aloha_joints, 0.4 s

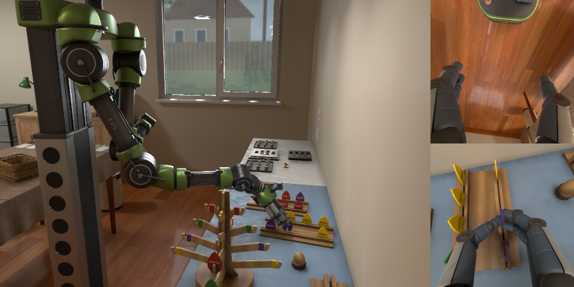R joints -12 17 72 25 -39 92, 721 -113 844, 62 -25 -74, -33 -94 4, 0, tips 0 -7 144, 12 6 146, -12 7 146. L joints 88 -27 133 -41 -103 -99, 17 422 887, 0 0 -100, -100 0 0, 126, tips 0 75 145, 12 -74 147, -12 -74 147. Torso joints 665. Base. Camera 516 -1208 1404, -4 97 -24, 100 4 0
[1.539, -0.476, 2.314, -0.720, -1.795, -1.722, 1.00, 0.000, 0.075, 0.145, 0.012, -0.074, 0.147, -0.012, -0.074, 0.147, -0.201, 0.296, 1.250, 0.437, -0.681, 1.605, 0.00, 0.000, -0.007, 0.144, 0.012, 0.006, 0.146, -0.012, 0.007, 0.146, 0.665, 0.000, 0.000, 0.000]

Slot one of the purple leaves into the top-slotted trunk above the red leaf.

[1.540, -0.477, 2.314, -0.720, -1.794, -1.722, 1.00, 0.000, 0.075, 0.145, 0.012, -0.074, 0.147, -0.012, -0.074, 0.147, -0.103, 0.230, 1.507, 0.450, -0.897, 1.597, 0.00, 0.000, 0.023, 0.123, 0.012, -0.021, 0.130, -0.012, -0.018, 0.131, 0.665, 0.000, 0.000, 0.000]
